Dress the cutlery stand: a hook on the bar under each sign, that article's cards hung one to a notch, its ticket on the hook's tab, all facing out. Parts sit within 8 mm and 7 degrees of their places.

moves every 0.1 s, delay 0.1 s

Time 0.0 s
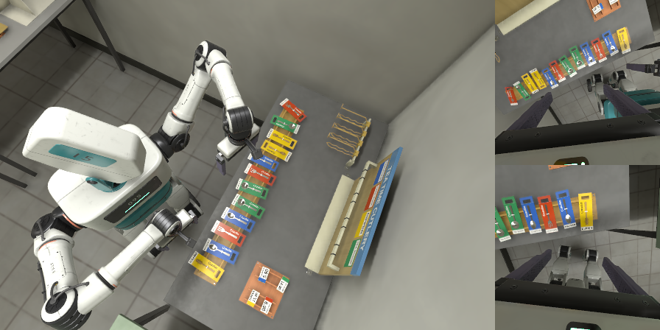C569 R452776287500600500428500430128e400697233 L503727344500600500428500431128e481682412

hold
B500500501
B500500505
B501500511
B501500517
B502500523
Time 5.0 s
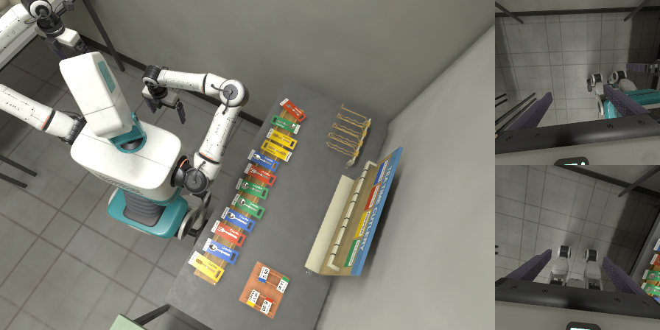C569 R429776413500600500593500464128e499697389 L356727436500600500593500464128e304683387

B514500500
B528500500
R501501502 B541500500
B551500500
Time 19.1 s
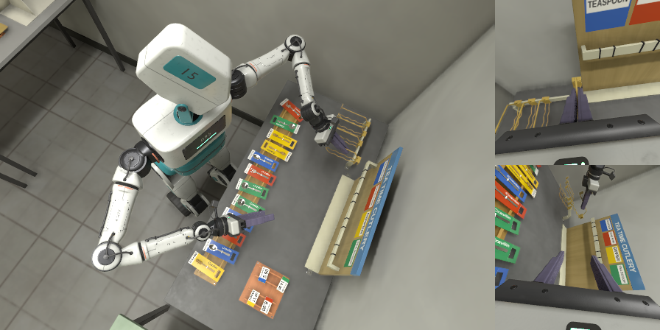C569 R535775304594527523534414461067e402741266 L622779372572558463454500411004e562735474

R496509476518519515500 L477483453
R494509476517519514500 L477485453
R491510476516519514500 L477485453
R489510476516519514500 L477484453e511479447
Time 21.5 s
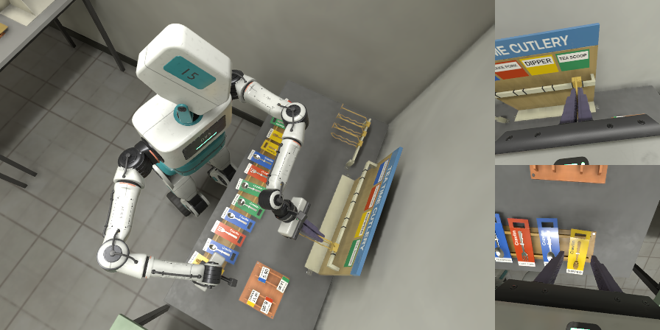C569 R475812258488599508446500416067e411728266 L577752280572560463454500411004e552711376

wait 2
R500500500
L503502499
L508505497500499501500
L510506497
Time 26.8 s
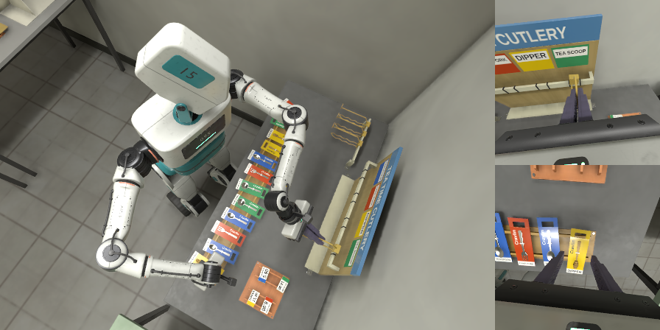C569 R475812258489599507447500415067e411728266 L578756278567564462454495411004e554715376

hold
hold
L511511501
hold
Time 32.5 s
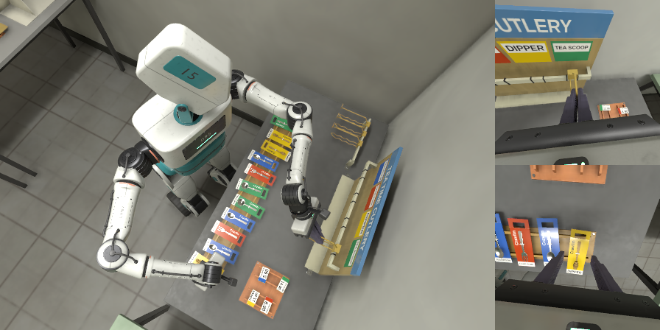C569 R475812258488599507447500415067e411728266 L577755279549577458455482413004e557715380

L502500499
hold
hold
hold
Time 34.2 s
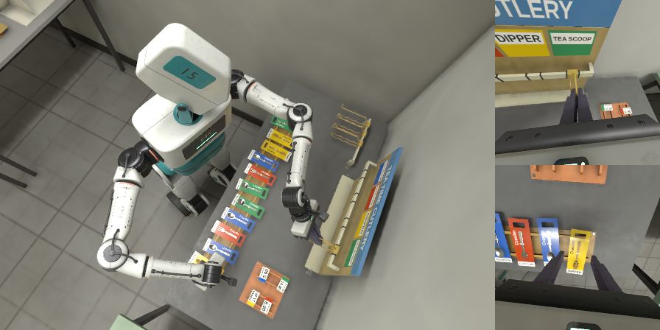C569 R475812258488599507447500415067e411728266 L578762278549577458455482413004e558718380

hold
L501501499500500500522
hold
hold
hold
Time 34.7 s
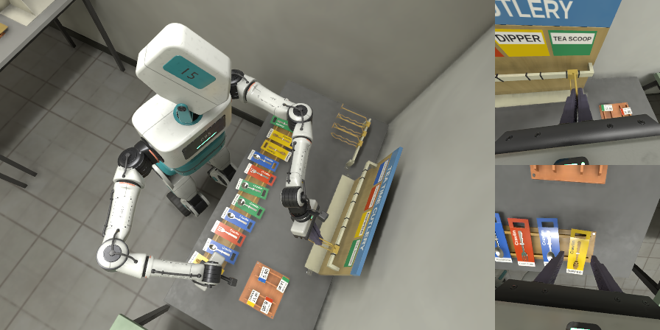C569 R475812258488599507447500415067e411728266 L578762278549577458455481413010e558718380

hold
hold
hold
L499500500
hold
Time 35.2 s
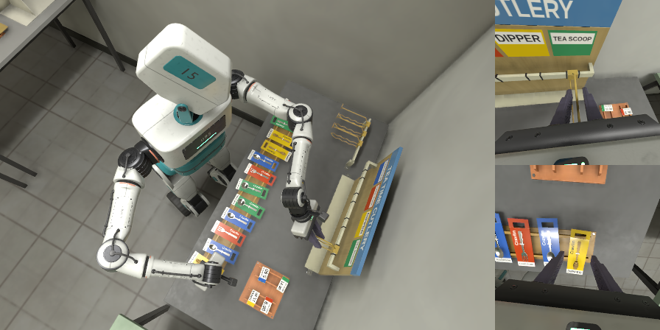C569 R475812258488599507447500415067e411728266 L578762278549577458455481413026e558718380

hold
L499497501
L498493501
L495486503
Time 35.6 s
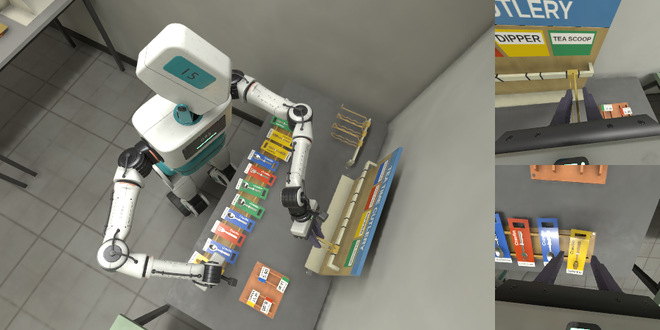C569 R475812258488599507447500415067e411728266 L578762278549577458455481413026e558718380

L492478505
L492474510
L494474516
L500481526501500499500e509486520
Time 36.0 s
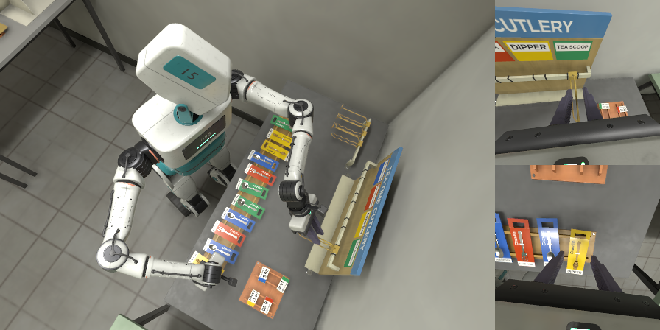C569 R475812258488599508447500415067e411728266 L575752282549576458454481413026e558714381

L508490536501500498500
L514499543500499498500
L517507547500499498500
L518512548501500497500
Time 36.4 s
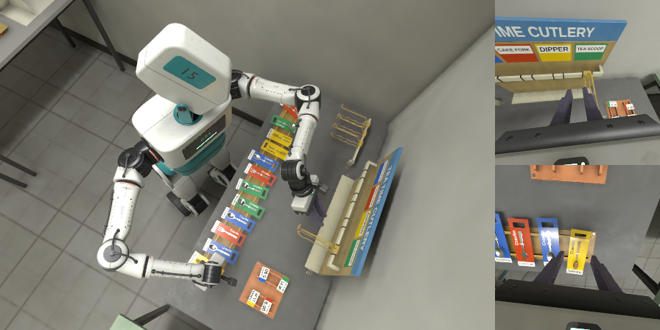C569 R475812258488599508447500415067e411728266 L579748298552575458454483413026e565711394

L518515547502499497500e516506544
L518516547501499497500e513508545
L518516547501499497500e511511547
L519517547501499497500e507511546
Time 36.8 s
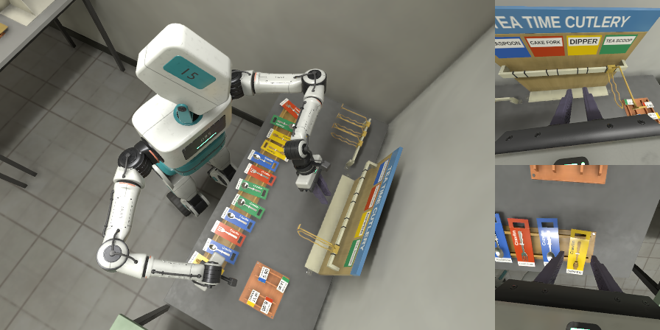C569 R475812258488599508447500415067e411728266 L587755319556572459454486412026e573714414

L518516546501500497500
L518516547501500497500
L518517547501499497500
L518516547501499497500
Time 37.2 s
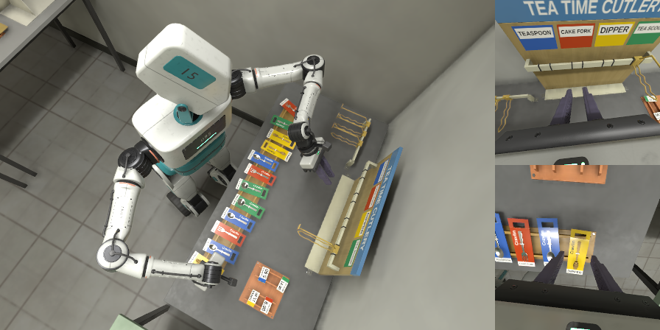C569 R475812258488599508447500415067e411728266 L595762339559570459454488412026e575721436

L518516547502500497500
L518516546501500497500
L518516547501499497500
L518516547501499496500
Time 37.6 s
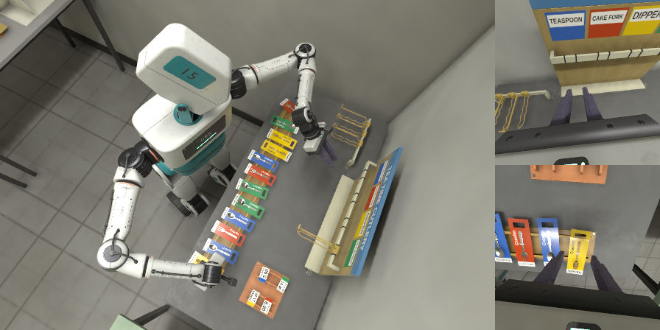C569 R475812258488599508447500415067e411728266 L604769360563567460453492412026e571729458

L518516547501500496500
L518516547501500497500
L518516547500500497500
L518516546500499497500e462513534
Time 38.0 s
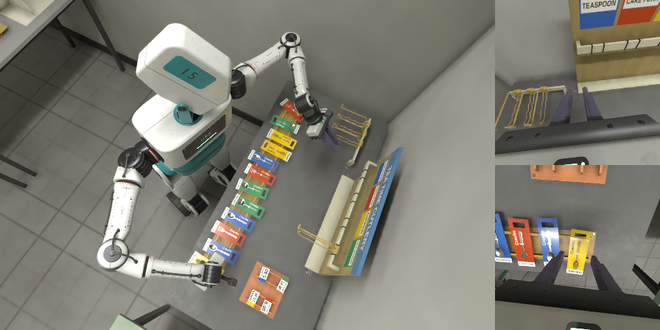C569 R475812258488599508447500415067e411728266 L612776380566564461453495412026e559736479

L518515546501499497500e463512531
L519516545501500497500e465510524
L520519544501500496500
L520520538500500496500
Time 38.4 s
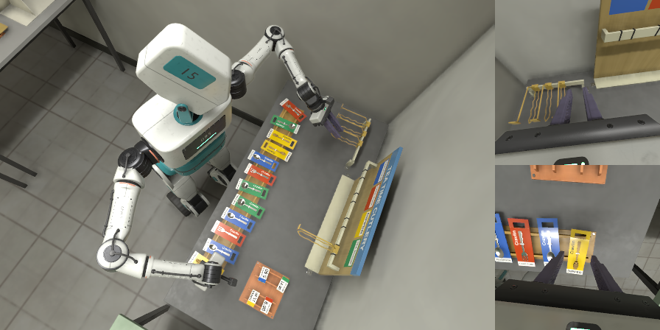C569 R475812258488599508447500415067e411728266 L621783400569561462453498412026e542741493

L519521530
L517518520500499498500
L512514511
L507508505501500499500
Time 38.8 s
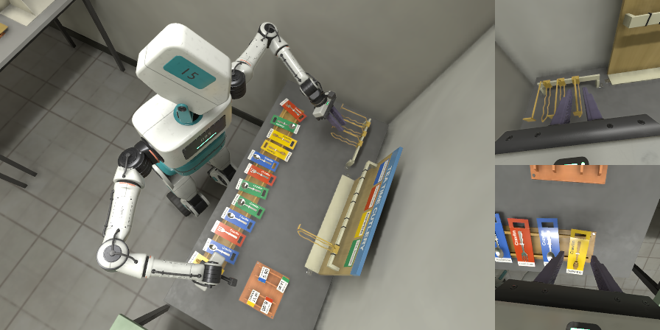C569 R475812258488599507447500415067e411728266 L629792412572558462453499412026e535742497

hold
L500501500
hold
hold
hold
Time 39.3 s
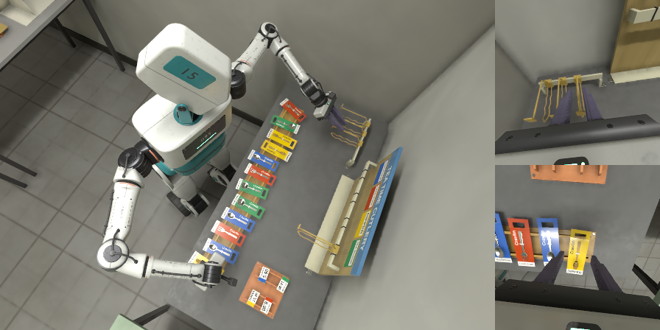C569 R475812258488599507447500415067e411728266 L630793413572558462453500412026e535741497

L506506496
L513513492499500500500
L517518490
L518518490
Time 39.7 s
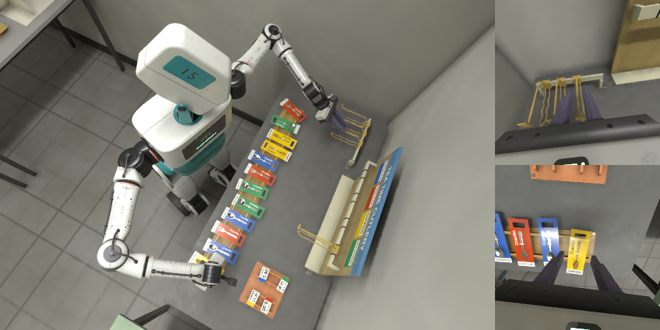C569 R475812258488599507447500415067e411728266 L633797410572558461453500412026e539741495

L516515492
L513512494
L508508496
L504503498
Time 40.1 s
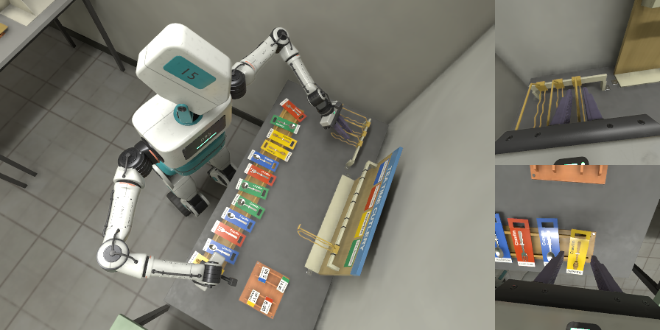C569 R475812258488599507447500415067e411728266 L640803407572557461453500412026e547741490

L501501499
hold
hold
L500500501500500500474
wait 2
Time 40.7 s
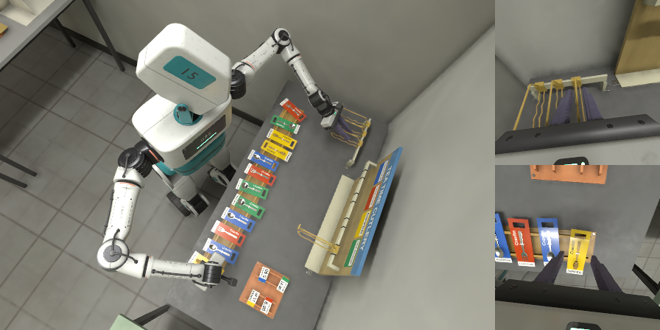C569 R475812258488599507447500415067e411728266 L640804406572557461453500412026e548740489

hold
hold
hold
hold
hold
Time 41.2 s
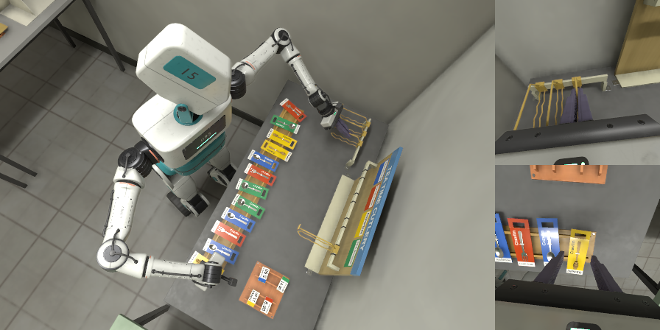C569 R475812258488599507447500415067e411728266 L640804406572557461453500412004e548740489

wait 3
L500498499
L500494499
L499486499
L498479499500500500500
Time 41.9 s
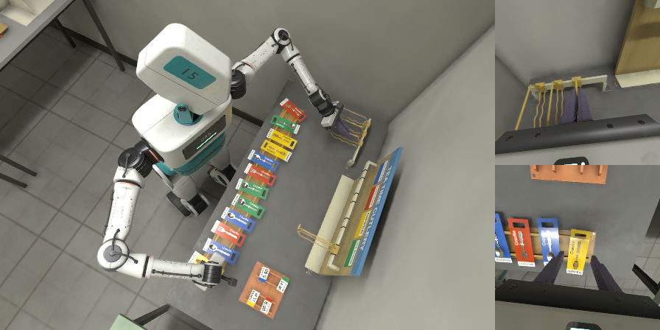C569 R475812258488599507447500415067e411728266 L640802406572558462453500412004e548740489

L495472495e495503503
L492467489
L487465480
L483467471500500500500
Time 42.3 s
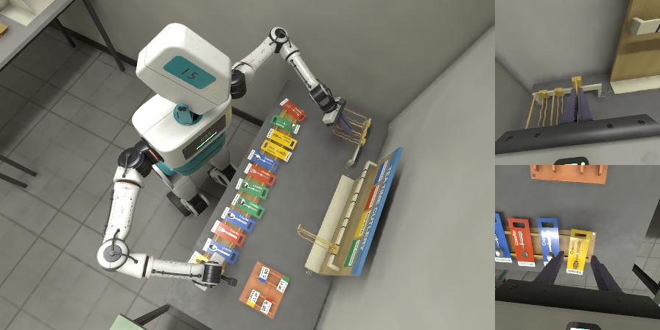C569 R475812258488599507447500415067e411728266 L637789403572558462453500412004e546741490

L481473462
L479478457
L478481455500500500500
L477482454
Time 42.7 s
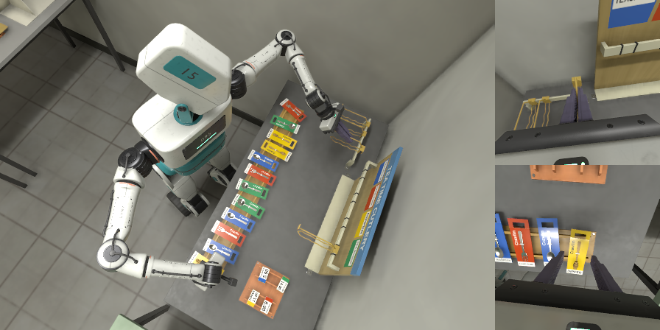C569 R475812258488599507447500415067e411728266 L628778386572558462453500411004e553738484

L478482453500500500500
L478482453
L477483454e525481457
L477483454e522479453
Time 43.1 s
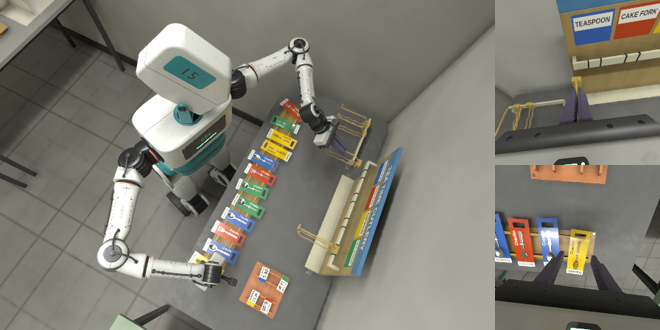C569 R475812258488599507447500415067e411728266 L618770366572559463454500411004e566733469

L478482454e518478452
L478483454e514480450
L478482454e510481448
L477482454500500501500e507484448
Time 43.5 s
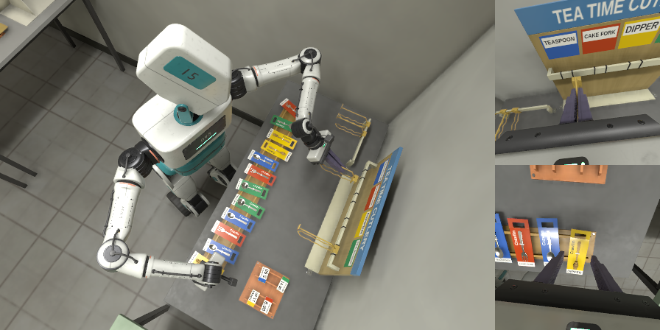C569 R475812258488599507447500415067e411728266 L608763346572559463454500411004e574724447

L477482454e502484447
L477483454e498485449
L478484453e494486449
L479486454e490487450
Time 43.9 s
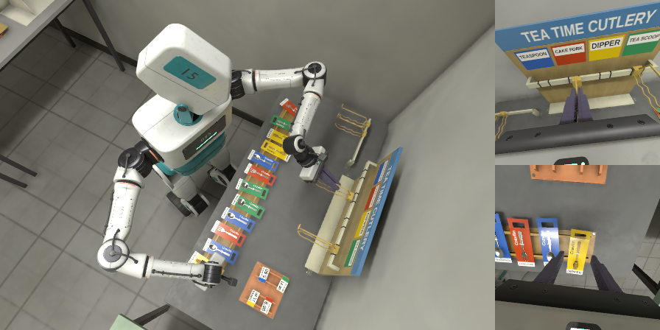C569 R475812258488599507447500415067e411728266 L597755326571560463454500411004e575716424

L482490457
L485494463
L491498473
L495500484
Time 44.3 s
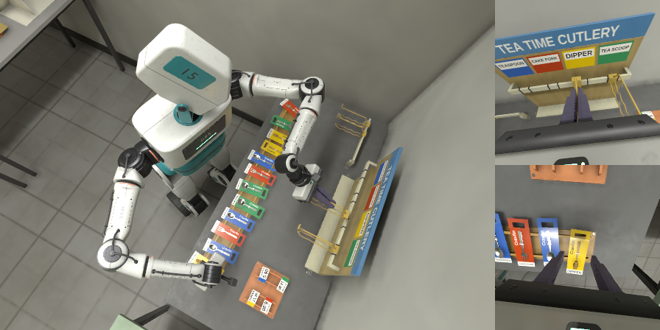C569 R475812258488599507447500415067e411728266 L589752308571560463454500411004e570712404

L498500493
hold
hold
L500500500
hold
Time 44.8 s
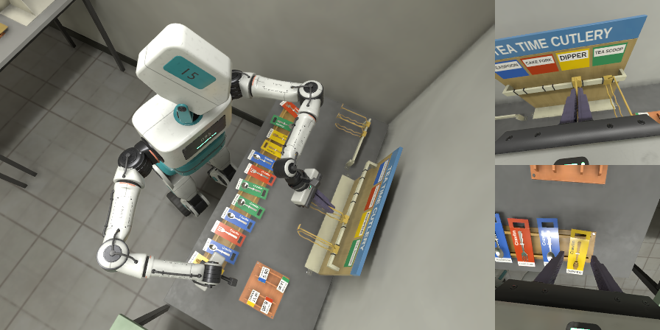C569 R475812258488599507447500415067e411728266 L589752305571559463454500411004e568713400

hold
L504503497500499501500
L509506495
L509505495
L506502497
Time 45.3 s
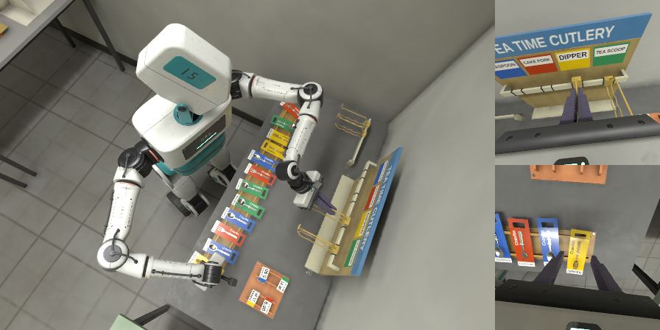C569 R475812258488599507447500415067e411728266 L591753304571560464455500411004e568714399

L503501499
L502502499
L502503500
L502505500
